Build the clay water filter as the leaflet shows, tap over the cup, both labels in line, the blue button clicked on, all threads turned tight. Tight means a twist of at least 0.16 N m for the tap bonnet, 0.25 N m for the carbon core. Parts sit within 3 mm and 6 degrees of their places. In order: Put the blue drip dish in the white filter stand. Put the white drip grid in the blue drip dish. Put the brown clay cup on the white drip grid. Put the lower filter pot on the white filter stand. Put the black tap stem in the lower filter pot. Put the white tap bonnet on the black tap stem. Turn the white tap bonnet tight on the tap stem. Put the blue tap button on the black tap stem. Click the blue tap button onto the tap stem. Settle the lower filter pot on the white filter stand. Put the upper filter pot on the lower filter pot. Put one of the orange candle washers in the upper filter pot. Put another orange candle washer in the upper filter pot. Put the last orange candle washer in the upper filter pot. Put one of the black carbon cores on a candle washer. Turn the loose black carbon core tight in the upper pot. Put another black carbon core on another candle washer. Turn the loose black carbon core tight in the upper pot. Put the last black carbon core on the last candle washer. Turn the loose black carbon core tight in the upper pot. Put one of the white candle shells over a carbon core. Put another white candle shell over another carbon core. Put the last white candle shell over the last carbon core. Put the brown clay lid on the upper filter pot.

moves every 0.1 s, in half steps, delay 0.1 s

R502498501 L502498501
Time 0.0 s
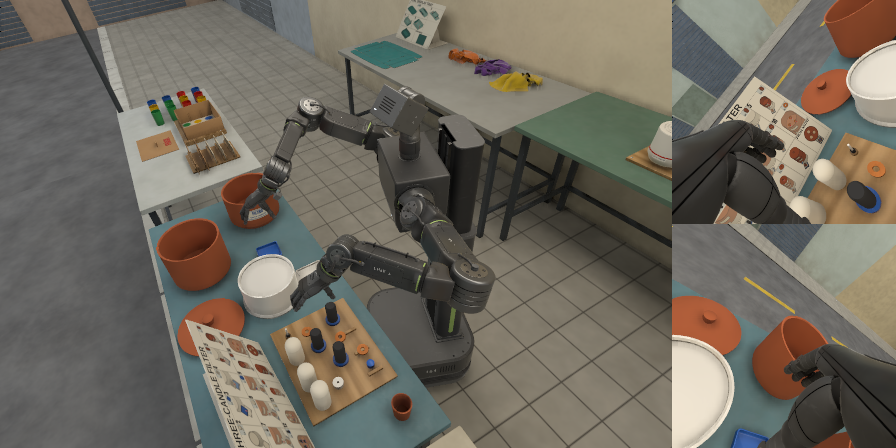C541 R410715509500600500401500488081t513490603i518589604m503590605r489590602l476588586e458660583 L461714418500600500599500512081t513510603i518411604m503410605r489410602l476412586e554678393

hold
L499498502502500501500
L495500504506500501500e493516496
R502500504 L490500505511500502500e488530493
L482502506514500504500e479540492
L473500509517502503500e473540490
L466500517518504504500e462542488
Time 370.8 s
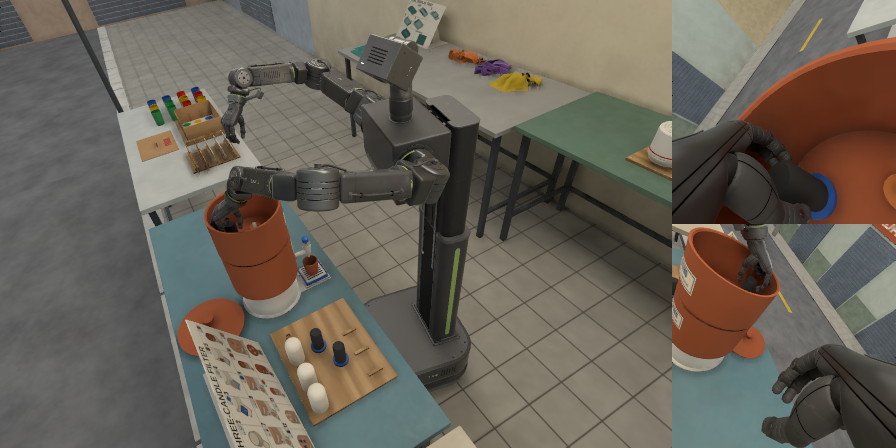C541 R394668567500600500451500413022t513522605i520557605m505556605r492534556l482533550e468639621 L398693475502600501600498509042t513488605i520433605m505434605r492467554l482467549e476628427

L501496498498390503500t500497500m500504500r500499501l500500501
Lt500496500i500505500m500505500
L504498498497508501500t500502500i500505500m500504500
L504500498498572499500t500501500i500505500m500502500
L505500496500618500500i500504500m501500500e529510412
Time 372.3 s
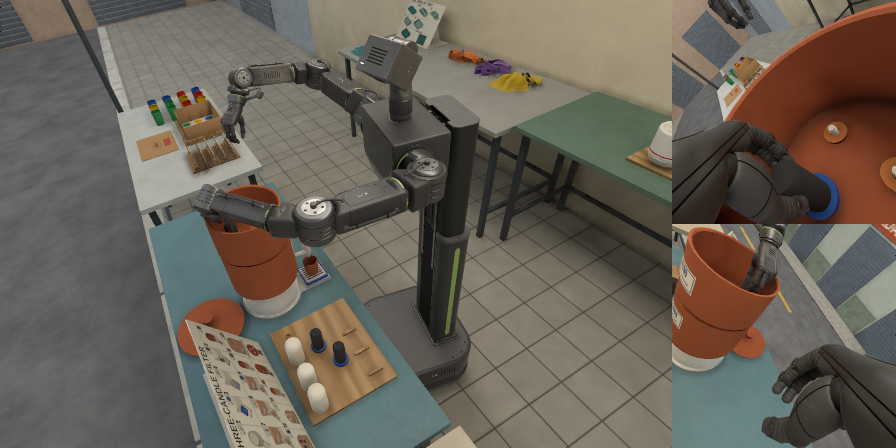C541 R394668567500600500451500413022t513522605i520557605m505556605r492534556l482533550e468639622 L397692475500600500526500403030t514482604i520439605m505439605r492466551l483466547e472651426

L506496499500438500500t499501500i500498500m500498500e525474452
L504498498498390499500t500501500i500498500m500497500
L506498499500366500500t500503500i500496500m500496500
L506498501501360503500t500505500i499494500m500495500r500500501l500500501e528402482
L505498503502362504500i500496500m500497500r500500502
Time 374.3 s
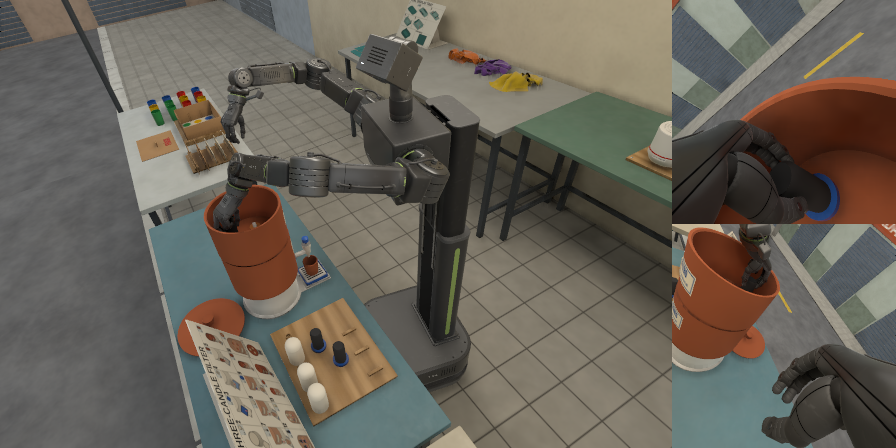C541 R394668566500600500451500413022t513522605i520557605m505556605r492534556l482533550e468639621 L397692475500600500578500562029t513482604i520440605m505439605r491466553l482467548e471629440

L506498499502626501500r500500498l500500498e532510407
L506498499502638501500i499507499r500500498l500500498
L506498499502640501500t501485497i499508499r500500498
L506498499502638501500t501482495i499510498m500510497r500500498l500499498
L504498498502640501500t501481495i499511497m500511497r500499498
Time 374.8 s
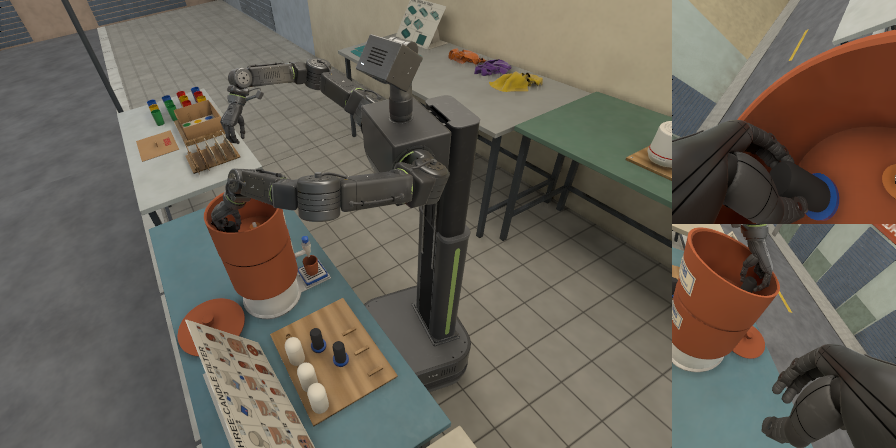C541 R394668566500600500451500413022t513522605i520557605m505556605r492534556l482533550e468639621 L397692475501600499598499479029t513482604i520440605m505439605r492466550l482467545e476632424

L502498497502640501500r500499498
L502498497502644501500l500499499
L504498498503640502500t501484496i499508498m500508497
L506498499503606502500t499494499i499503499m500503499
L506498499503558502500t499500500i499500500m500499500r500500501l500501501e475514551
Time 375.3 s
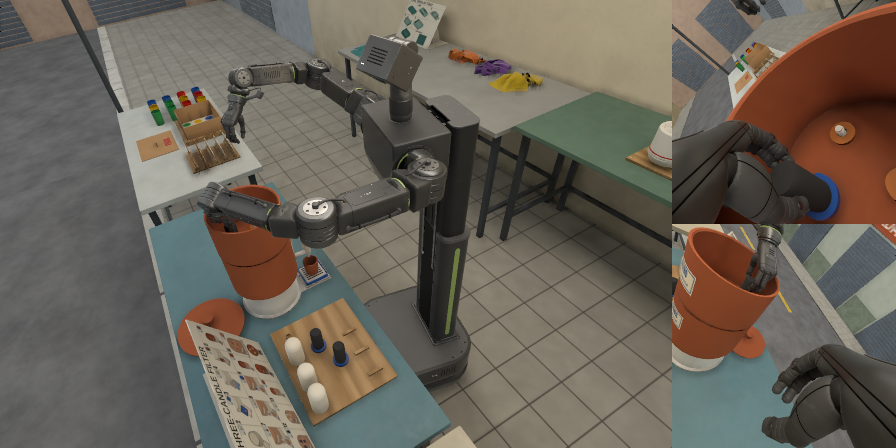C541 R394668567500600500451500413022t513522605i520557605m505556605r492534556l482533550e468639622 L397692475500600499535499406029t514482604i520440605m505440605r492465548l482466544e473650424

L506498499502484501500t499501500i500499500m500498500
L504498498500422500500t499501500i500498500m500498500e532470442
L506498499500380500500t499502500i500498500m500497500
L506498499502364501500t499505500i500495500m500495500
L506498501502360501500i500495500r500500502l500500502e523398493
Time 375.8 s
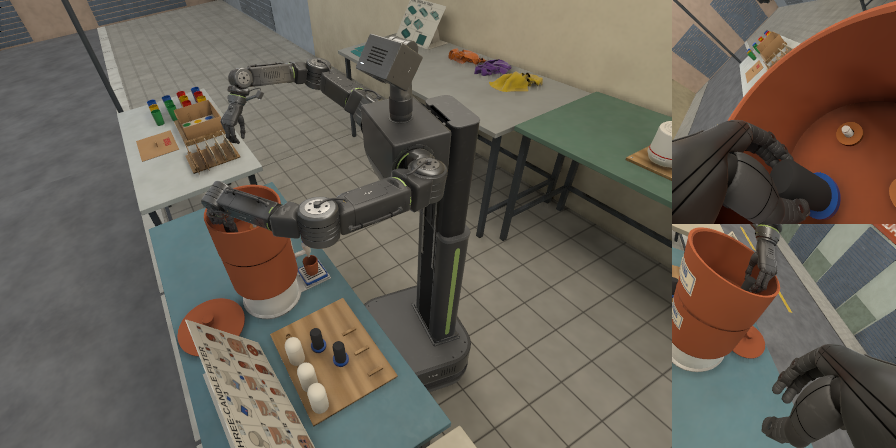C541 R394668566500600500451500413022t513522605i520557605m505556605r492534556l482533550e468639622 L397692475500600499561499421035t513485605i520437605m505437605r492466549l481467545e474648421

L505498503503362502500r500500503l501500503
L502498504503362502500t500501500
L500496500501358503500t500498500i500502500m500502500r500501505l501500504
L499496497501356503500t500494500
L499496497499358502500t500498500i500501500m500501500
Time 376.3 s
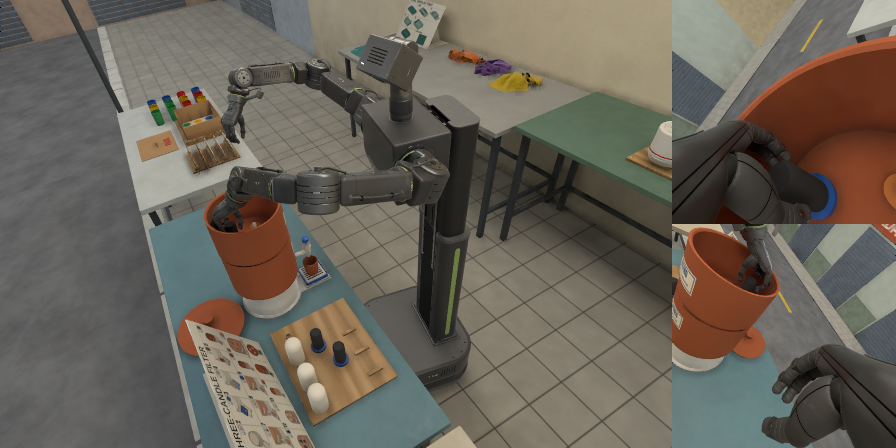C541 R394668567500600500451500413022t513522605i520557605m505556605r492534556l482533550e468639621 L398693475501600500600499509041t513488605i520434605m505434605r492466554l482467549e476629426

L501496498499390502500t500495500i500505500m500505500
Lt500496500
L506498499497508501500i500505500m500505500e500498500
L507500497498574499500t500501500i500505500m500502500
L507500497500618500500t501494499i499502500m500503499e531508413
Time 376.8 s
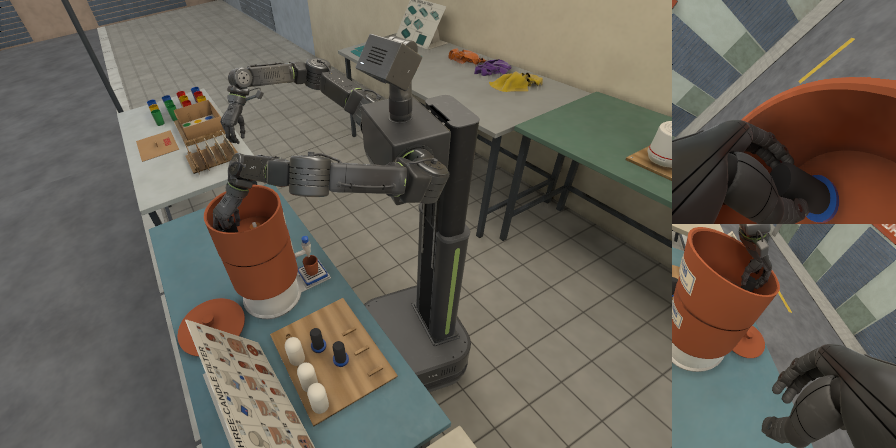C541 R394668567500600500451500413022t513522605i520557605m505556605r492534556l482533550e468639621 L397692476500600500583500556032t513483605i520439605m505438605r492467556l482467550e471628439

L507500497500636500500t500486497i499505499m500506498r500500498l500500498
L506498499502640501500t501478494i499509498m500510497
L506498499502640501500i499510498r500500497
L503498499502638501500i499512497m500512496l501500498
L502496497502638501500r500500498
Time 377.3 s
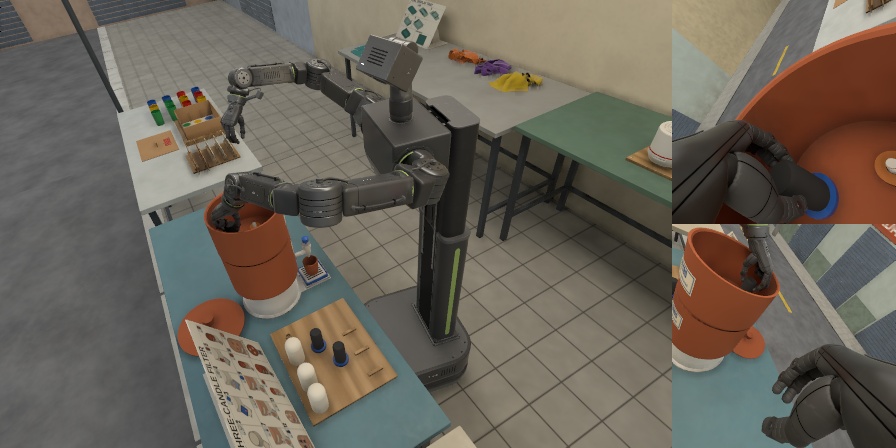C541 R394668566500600500451500413022t513522605i520557605m505556605r492534556l482533550e468639621 L398693475501600499593499463029t513480604i520439605m505439605r492467553l482467548e477634422

L502496497502638501500r500500498l501500498
L502496497503642502500m500511497e456574567
L504498498503616502500t500491498i499505499m500505499
L506496499503574502500t499500500i499500500m500499500r500500501l500500501
L506498499502506501500t499501500i500499500
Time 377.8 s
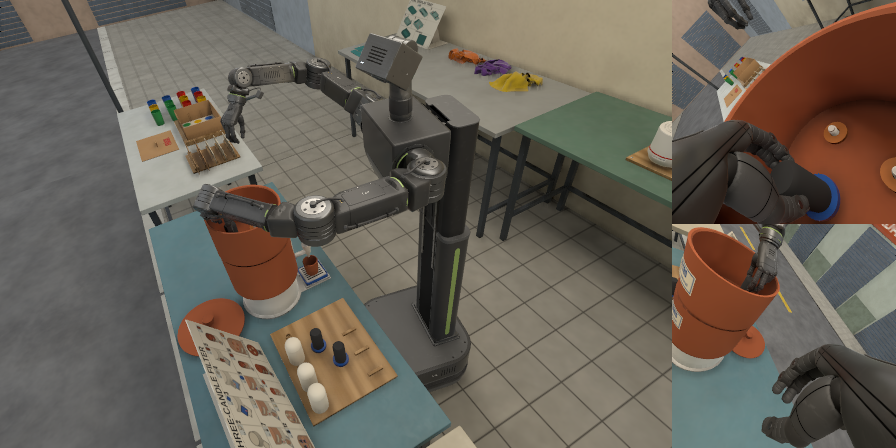C541 R394668567500600500451500413022t513522605i520557605m505556605r492534556l482533550e468639622 L397693475500600500526500403029t514482604i520439605m505440605r492467551l483467546e471650426

L506496499499438502500t499501500i500498500m500498500e522480453
L506498499499390502500t499501500i500498500m500498500
L506498499499366502500t499503500i500497500m500496500e541420445
L506498501503360502500t500505500i500495500m500495500r500500501l500500501
L505498503503362502500i500495500r500500502
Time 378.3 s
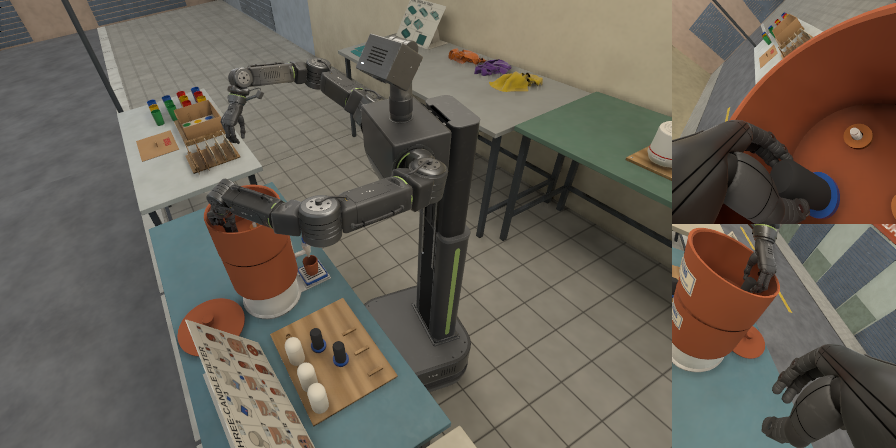C541 R395668566500600500451500413022t513522605i520557605m505556605r492534556l482533550e468639622 L397692475501600498572498431036t513485605i520436605m505436605r492467552l482467547e475645420

L503498502503362502500t500503500i500498500l500500501e498406553
L502498501502360501500l500500501
L499496497501358503500t500496500i500501500m500501500r500499502l500500502
L499496497501356503500t500489498i499504499m500505499r500499500l500500501
L501496498498378503500t500495500i500505500m500505500r500500501l500500501
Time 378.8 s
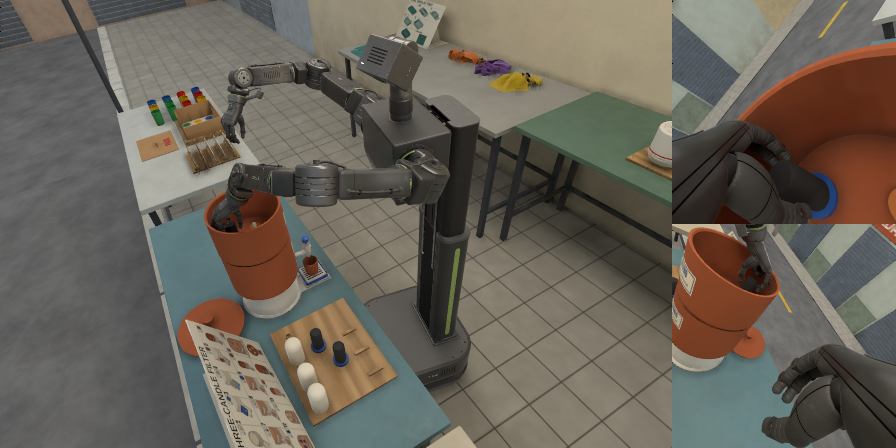C541 R394668566500600500451500413022t513522605i520557605m505556605r492534556l482533550e468639621 L397693475501600501597499524041t513487605i520433605m505433605r492466555l482467549e475627429

L503498499499420502500t500496500i500505500m500505500
Lt501502500i500504500m500504500
Li500504500m500505500
Lt501497500i500501500m500501500
Lt501488498i500504499m500504498r500499498l500500499
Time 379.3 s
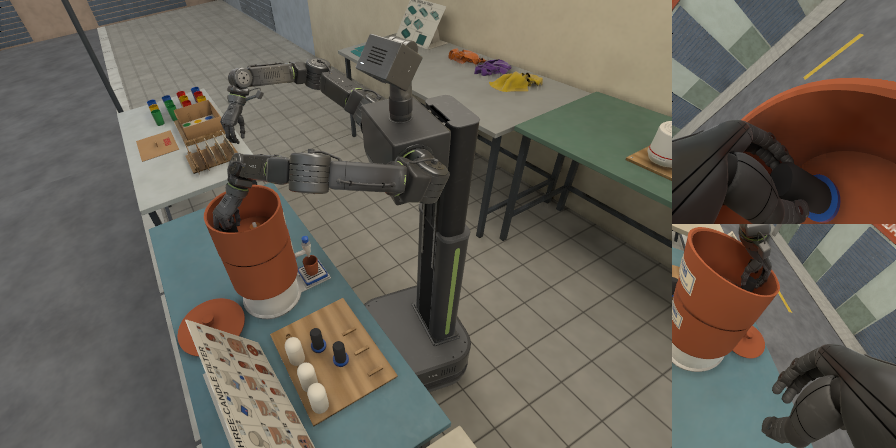C541 R394668566500600500451500413022t513522605i520557605m505556605r492534556l482533550e468639621 L397692475500600500577500564033t513485604i520440605m505439605r492467555l482467550e471627441

Lt501484497i499506499m500505498r500500497l501500498
Lm500506498
L503498499500502500500t501485497i499508499m500508498r500500498l501500498
L503498499500520500500r500500498l500500498
L503498499500540500500t501485497r500500498
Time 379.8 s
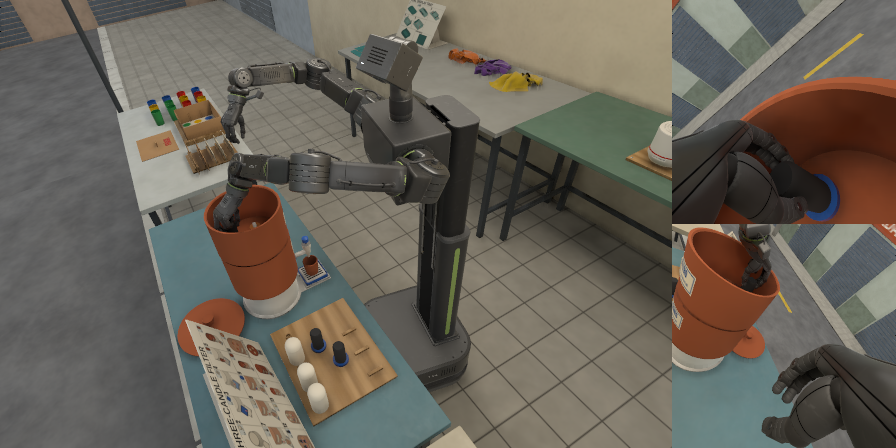C541 R394668566500600500451500413022t513522605i520557605m505556605r492534556l482533550e468639621 L397692475500600500578500563029t513482604i520440605m505440605r492466552l483467547e471627441

L503498499500558500500t501484496i499508498m500508498r500500498l500500498
L503498499500564500500r500500498
L503498499500566500500t501483496i499509498r500500498l500500498e514506455
L503498499500564500500
L504498500500564500500t501482495m500509497r499499498l500499498
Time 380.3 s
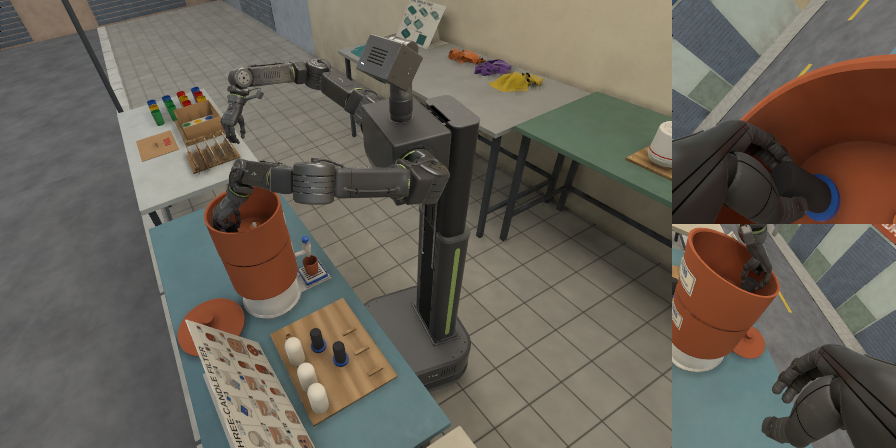C541 R394668566500600500451500413022t513522605i520557605m505556605r492534556l482533550e468639621 L397692475500600500596500527029t513482604i520440605m505440605r492467549l482467545e474628432

L504498500500564500500
L504498498502566501500t501481495
L504498498502566501500i499510498r500499499l500499499
L504498498502566501500e507530469
L503498499500564500500t501480495r500499500
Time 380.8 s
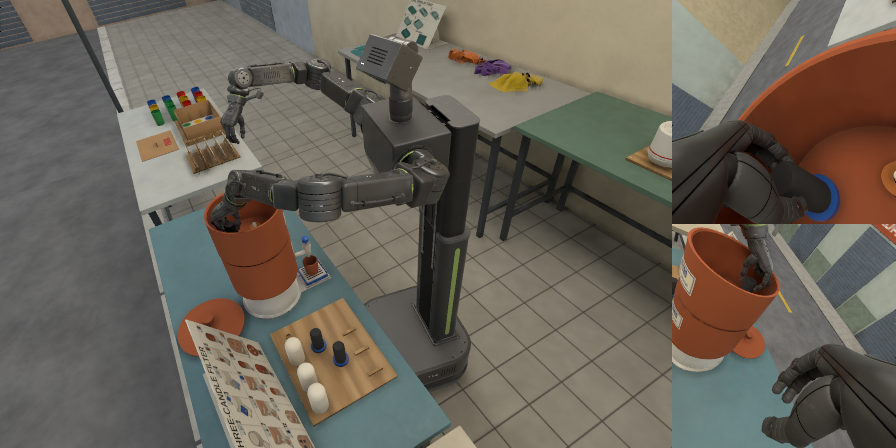C541 R394668566500600500451500413022t513522605i520557605m505556605r492534556l482533550e468639621 L397692475500600500598500480029t513481604i520440605m504440605r492465547l482465543e477631423

L503498499500564500500i499510497m500510497r500499500
L504498498500562500500
L504498498502544501500
hold
hold
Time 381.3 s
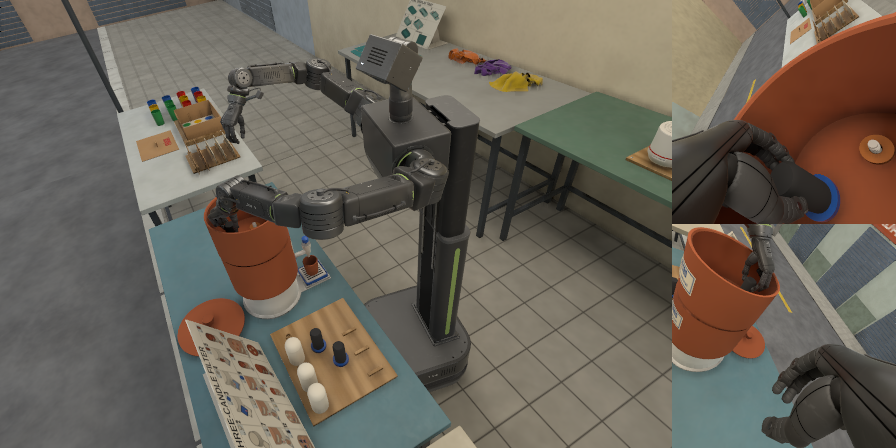C541 R394668566500600500451500413022t513522605i520557605m505556605r492534556l482533550e468639621 L397692475500600500582500443029t513482604i520440605m504440605r492464547l482465543e477639419

hold
L504498500500502500500
hold
hold
hold
L504498498499520502500
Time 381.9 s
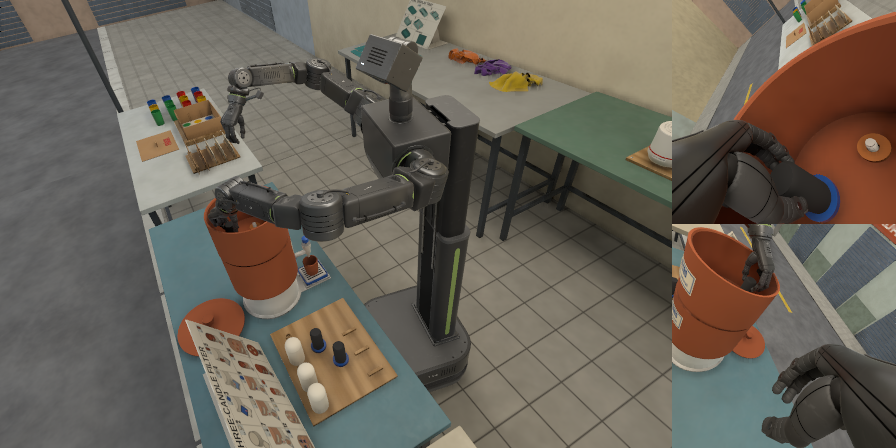C541 R394668566500600500451500413022t513522605i520557605m505556605r492534556l482533550e468639621 L397692475500600500581500441029t513482604i520440605m504440605r492464547l482465543e477640419

L504498498499540502500
L504498498500556500500
L504498498500560500500
L506496499502544501500
hold
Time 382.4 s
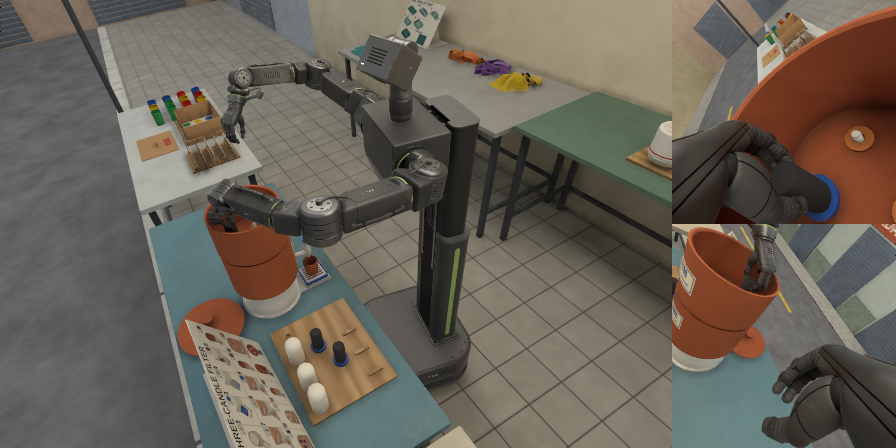C541 R394668566500600500451500413022t513522605i520557605m505556605r492534556l482533550e468639621 L397692475500600500563499422029t513481604i520440605m504440605r492464547l482465543e475646420

hold
L504498500500502500500
hold
hold
hold
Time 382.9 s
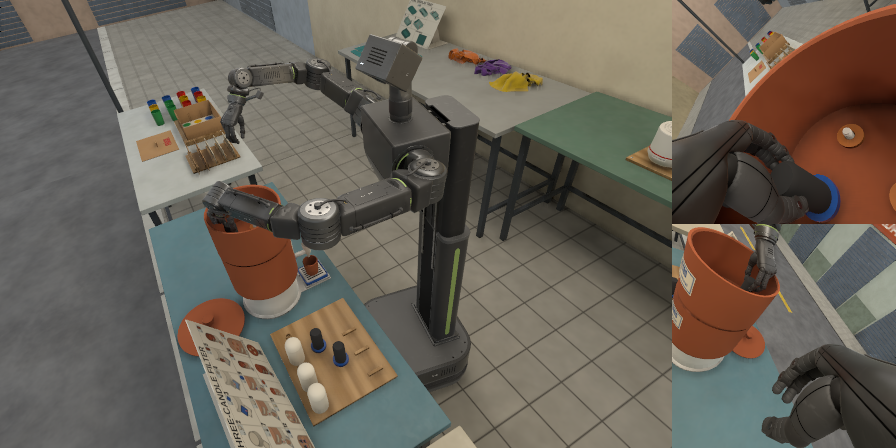C541 R394668566500600500451500413022t513522605i520557605m505556605r492534556l482533550e468639622 L397692475500600500554500416029t513481605i520440605m504440605r492464547l482465543e475648421

L504498498500492500500t499490498i499505499m501505499
L504496498500484500500t500499500i500500501m500501500e501488498
L504496498500480500500t500501500i500499500m500499500
L506498499500472500500t500501500i500499500m500498500
L503498499500444500500t501502500i500498500m500498500
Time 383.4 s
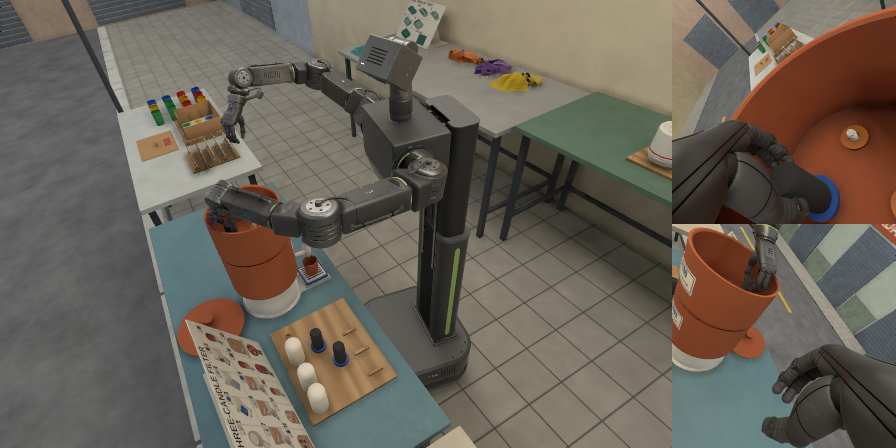C541 R394668566500600500451500413022t513522605i520557605m505556605r492534556l482533550e468639622 L397692475500600500561500421032t513483605i520439606m504439606r492464547l482465543e475646420

L503498499499420502500t501502500i500497500m500498500e512436500
L503498499501432503500t500506500i500493500m500495500r500500502l500501503
L504498500502460501500t500504500i500495500r500501503
Li500498500m501497500r500502504l500502505
Lt500495500i500504500m501504500r500501507l501501505
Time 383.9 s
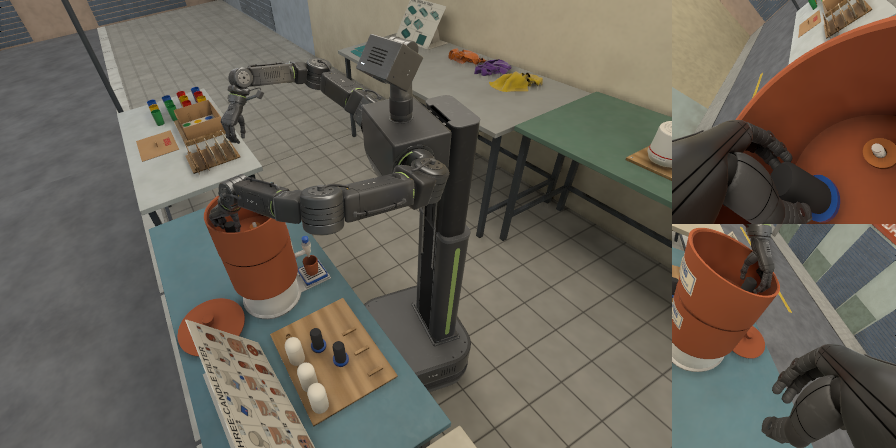C541 R394668567500600500451500413022t513522605i520557605m505556605r492534556l482533550e468639621 L398692475500600500587500451043t513488605i520432605m504433606r492465549l482466545e477637419

Lt500493500i500505500m501505500
Li500505500m500506500
Lt500495500i500506500m500506500r500500501l500500501
Lt500499500i500501500m500501500
Lt500491498i499504499m500504498r500500499
Lt501483495i499507498m500508496r500500497l500500498
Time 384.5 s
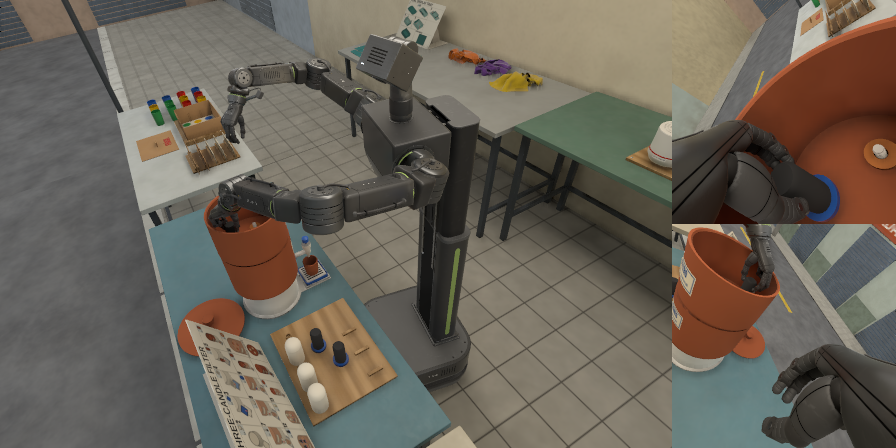C541 R394668566500600500451500413022t513522605i520557605m505556605r492534556l482533550e468639621 L397692475500600500587500451032t513483605i520439606m505438606r492466555l482467550e477637419

L504498498t502478493i499509497m500510496l501500498
L504498498499504502500t501483495i499507498m500508497
L503496499499524502500t501485497i499507499m500508498r500500498l501500498
L503496499500546500500t501486497r500500498
L504496498500564500500r500500498l500500498
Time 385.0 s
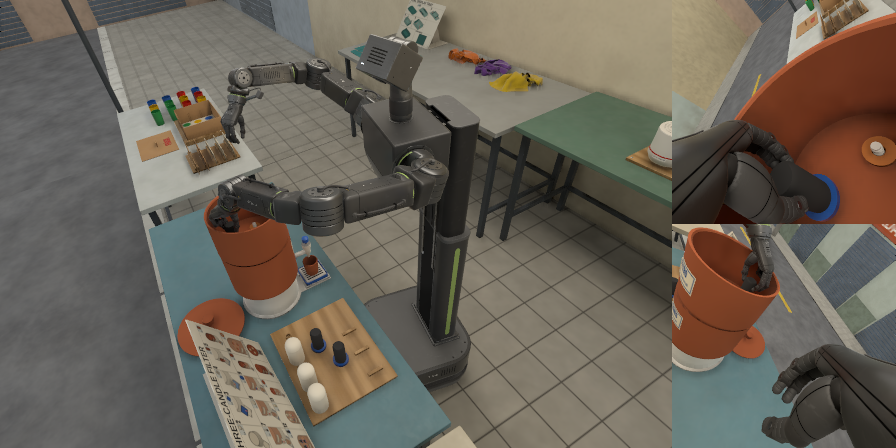C541 R394668566500600500451500413022t513522605i520557605m505556605r492534556l482533550e468639621 L397692475500600499582499442029t514481604i520440605m505439605r492466552l483467547e477639419

L504498498502572501500t499484496r500500498l500500498
L506498499502574501500t498482495i499509498m500509497r500500498
L504498500502572501500t496480494i499510497r500500498l500500498e475540536
L504498500500552500500t495479494i500511498m500510497r500499498l500499498
hold
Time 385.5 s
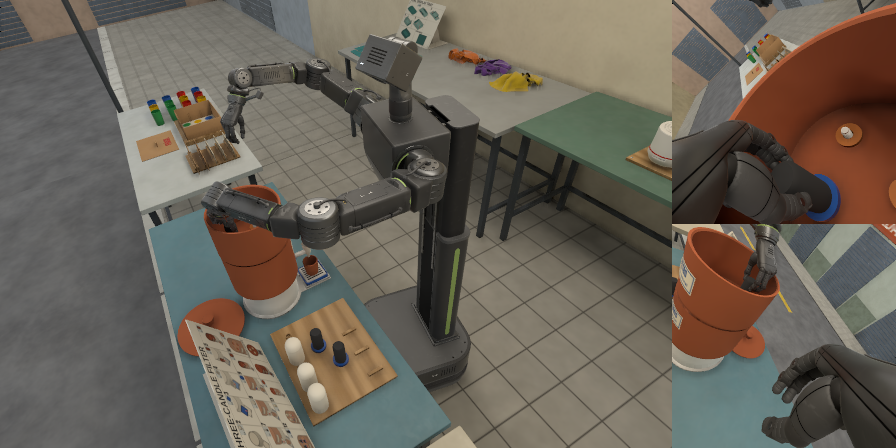C541 R394668566500600500451500413022t513522605i520557605m505556605r492534556l482533550e468639622 L398692475500600500545500410028t518481604i520440605m505440605r492466549l482467544e473649422

L504498498t493480494i500509498
hold
L504498498500502500500t492480494r499499499l500499499
hold
Lt490480494
hold
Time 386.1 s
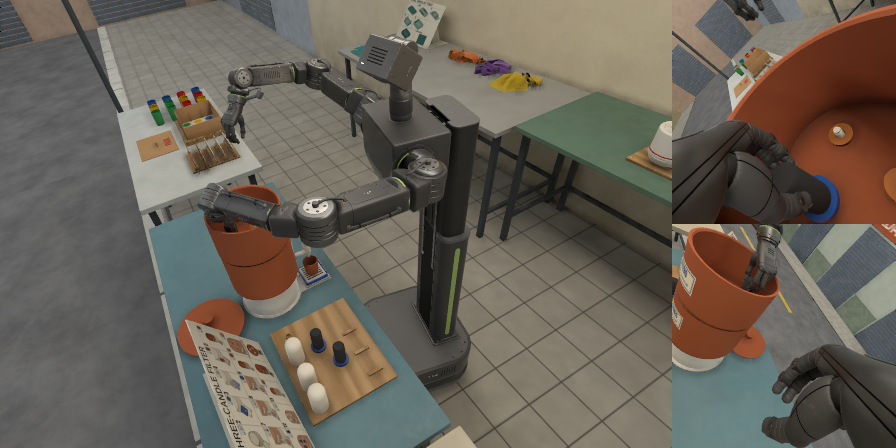C541 R394668566500600500451500413022t513522605i520557605m505556605r492534556l482533550e468639621 L398692475500600500541500409027t518480604i520441605m504440605r491465547l482465543e473649423

L502498497500498500500t494490497i499504499m501505498
L502498497500490500500t501500500i500500501m500501500
L502498497500482500500t501501500i500499500m500499500
L502498497502478501500t500502500i500499500m500499500
L504498498500468500500t499502500i500498500m500498500
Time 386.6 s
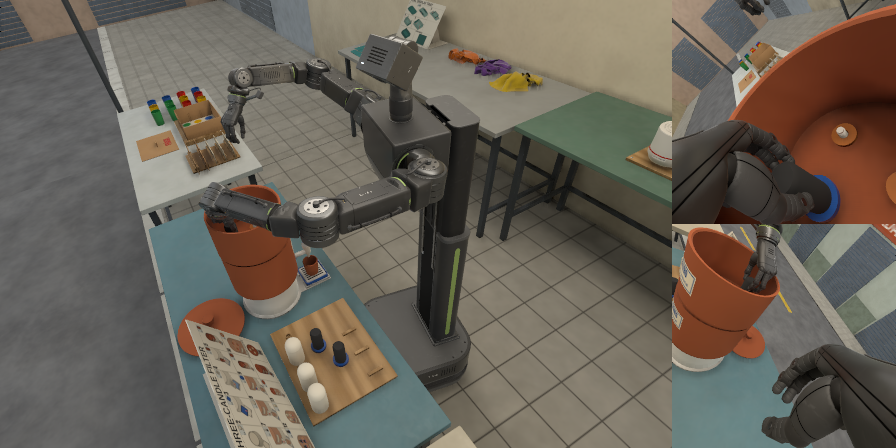C541 R394668566500600500451500413022t513522605i520557605m505556605r492534556l482533550e468639621 L397692475500600500547500412031t519482605i521439606m504439605r491465547l482465543e473648422

L504498498499452502500t499502500i500497500m500497500
L503498499499438502500t498506500i500494500m500494500r500500502l500501503e514456485
L504498500500430500500t496505500i499494500m501495500r500501503
L504498500502440501500t496504500i499497500m501497500r501503504l500502505
L504498500502462501500t496501500r500501505l500500503
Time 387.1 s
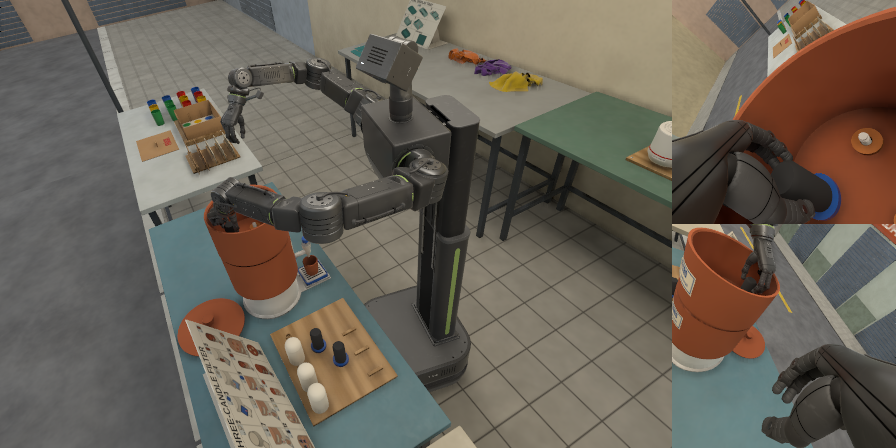C541 R394668566500600500451500413022t513522605i520557605m505556605r492534556l482533550e468639621 L397692475500600499577499436042t516488605i520433606m504433605r491465549l482466545e476642419

Ll500500503
hold
Lt499495500i500505500m500505500r500500503l501501502
Lr500500502
Lt500495500i500505500m500505500
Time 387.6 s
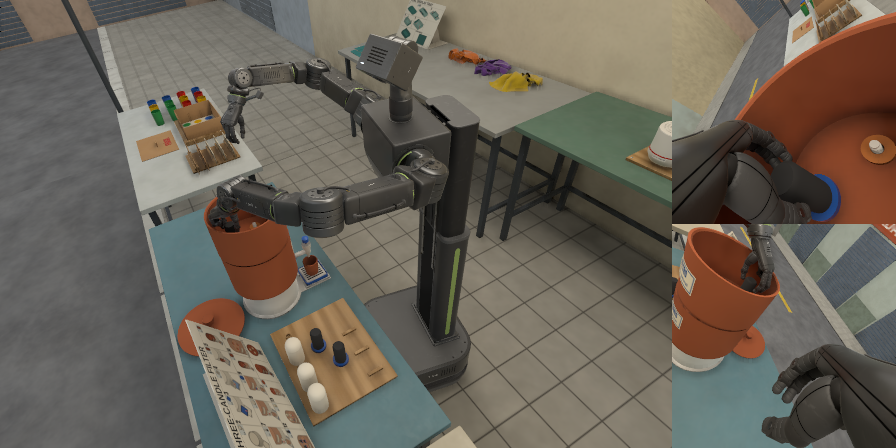C541 R394668566500600500451500413022t513522605i520557605m505556605r492534556l482533550e468639621 L397692475500600500584500445039t513486605i520435606m505435605r491466555l482467549e477638419

Lt500495500i500506500m500505500
Lt500496500m500505500
Lt500497499i500502499m500502499
Lt501489497i499505498m500504498r500500498l500500499
Lt502481495i499509498m500508497l500500498
L504498498500512500500t502479494i499510498m500509497r500500497l501500498
L504498498500532500500i499511498m500510497l501500498
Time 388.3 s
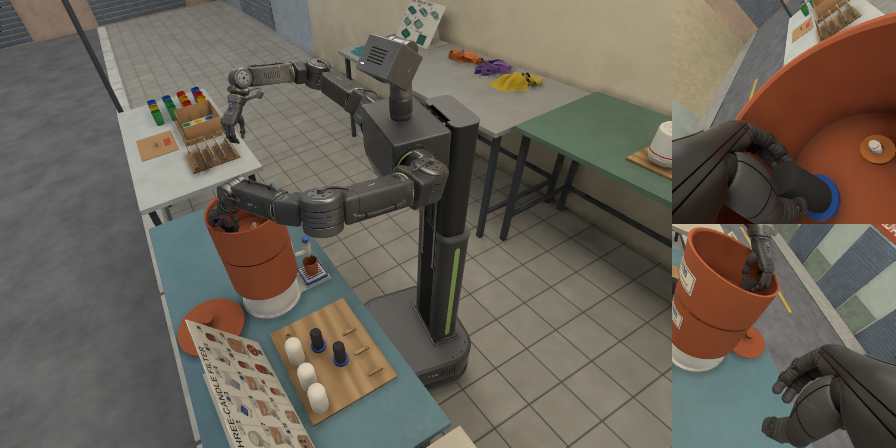C541 R394668566500600500451500413022t513522605i520557605m505556605r492534556l482533550e468639621 L397692475500600500583500445030t513482604i520439605m505439605r492466554l482467548e477638419

L504498498500550500500t502480495r500500498l501499498
L503498499500560500500i499512497r500500498
L503498499500566500500t499480495r500500498l500500498
L504498500500568500500e476540535
L507498500502556501500t493481494r500500498l500500498
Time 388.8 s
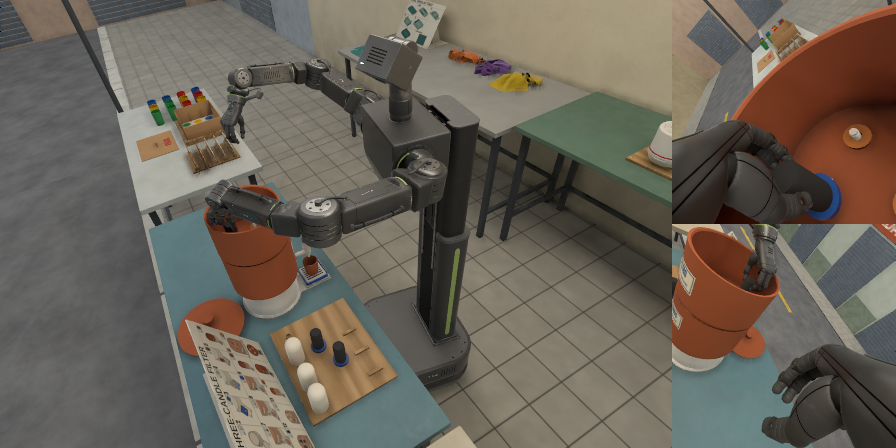C541 R394668566500600500451500413022t513522605i520557605m505556605r492534556l482533550e468639622 L397692475500600499558500418028t519481604i520439605m504441605r492466551l482467546e475646420

L507498500502536501500
Lt490481494r500499498l500499498
hold
Lt490481494i499510498
hold
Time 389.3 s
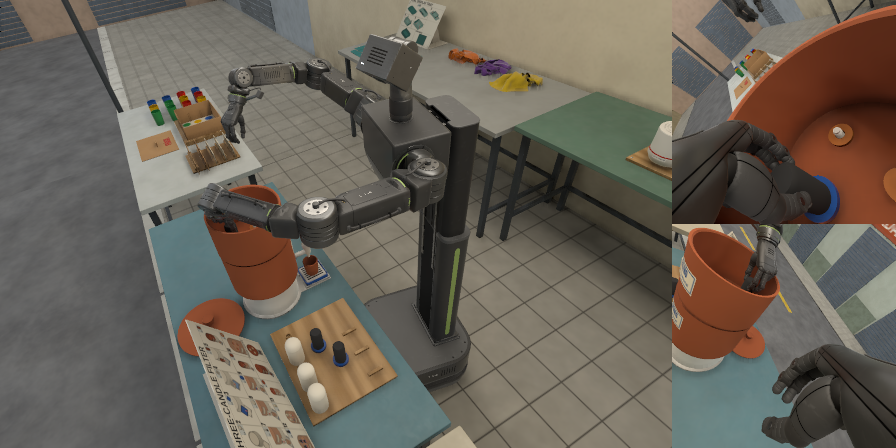C541 R395667567500600500451500413022t513522605i520557605m505556605r492534556l482533550e468639622 L398692475500600500540501409027t518480604i520441605m504440605r492466548l482466543e473649423

L502498497500500500500t493486497i499507499m501507498r500499499l500499500
L502498497500494500500t497495499i499502499m500503499r500500499l500499500
L502498497500486500500t500501500i500499500m500499500r500500501l500501500
L500498496500480500500t500501500i500499500m500499500r500501501l500501500
L500498496500474500500t500502500i500498500m500498500
L499500497498460499500t500502500i500498500m500498500e513474487
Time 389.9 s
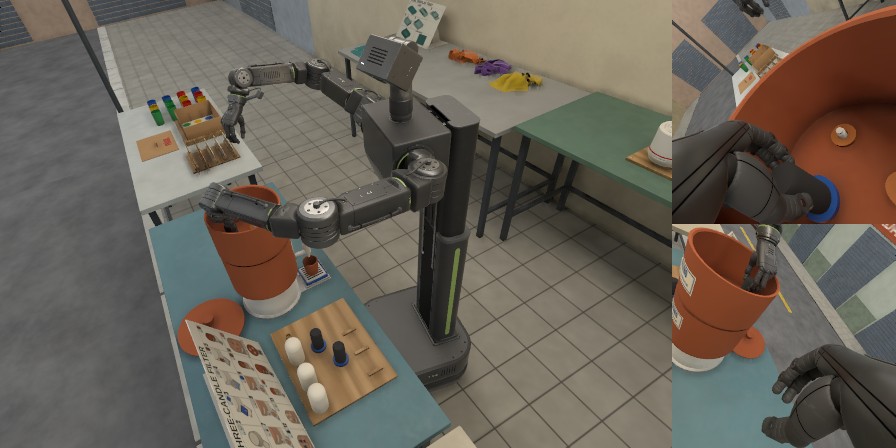C541 R394668566500600500451500413022t513522605i520557605m505556605r492534556l482533550e468639621 L398692475500600500546500411031t518482604i521439605m504438605r492466548l482466543e474649422

L501500498498444499500t499506500i500495500m500495500r500500501l500500501
L503498499499432502500t497505500i499494500r500500502l501501502
L504498500501430503500t496504500i499496500m501497500r500499504l501501504
L506496499501450503500t496502500r500500504
L504498500502472501500
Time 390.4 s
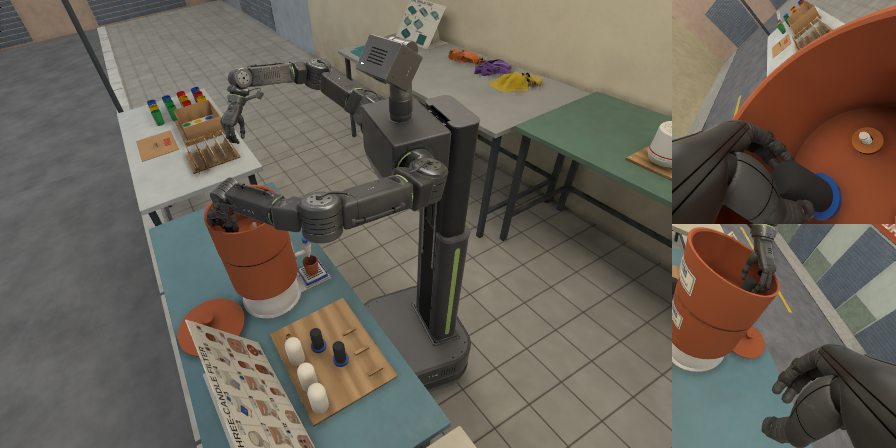C541 R394668566500600500451500413022t513522605i520557605m505556605r492534556l482533550e468639621 L397692475500600499579500439042t515488605i520433605m505433605r492466551l482467546e477639419

Ll500500501
Lt499496500i500503500m500503500r500500503l500500503
Lt499494500i500505500m500505500
Li500505500
Lt500495500i500505500m500505500
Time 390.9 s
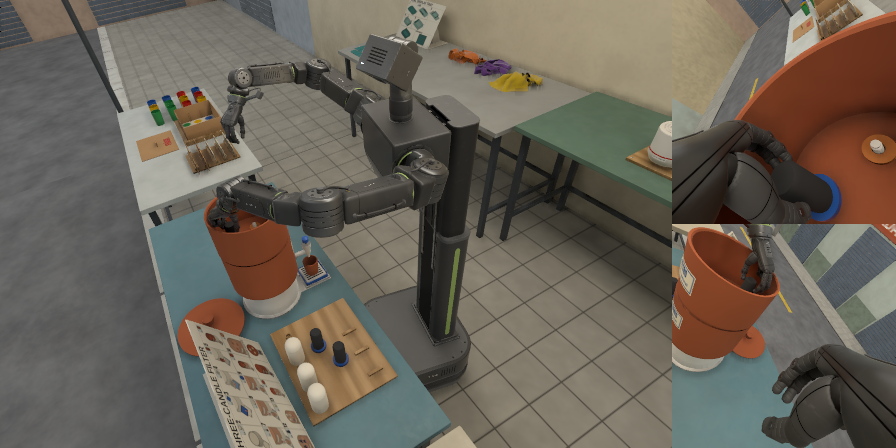C541 R394668566500600500451500413022t513522605i520557605m505556605r492534556l482533550e468639621 L397692475500600500584500445038t513486605i520435605m505435605r492466555l482467549e477638419

Lt500501500i500505500m500505500
Lt500497500i500501500m500501500r500500499
Lt501488497i499505499m500504498r500500498l500500498
Lt502479495i499508498m500507497r500500497
L504498498500504500500t502478494i499509498m500508497l501500498
L503498499500522500500t502479494i499511497m500510497r500500498l501499498
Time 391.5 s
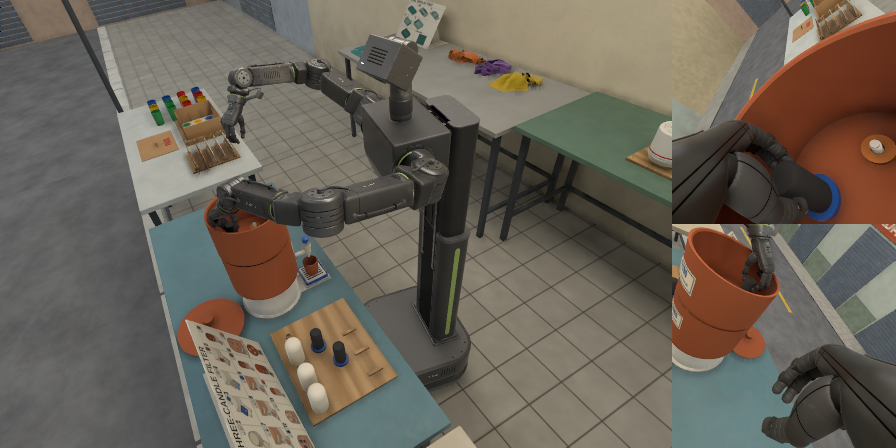C541 R394668566500600500451500413022t513522605i520557605m505556605r492534556l482533550e468639621 L397692475500600500583500445029t513482604i520439605m505440605r492466553l482467548e477638419

L503498499500542500500r500500498
L504498498500558500500t501479494r500500498l500500498e489542507
L506498499500564500500t499479494r500500498l500500498
L506496499500566500500
L507496500500564500500t494480494r499500498l500500498
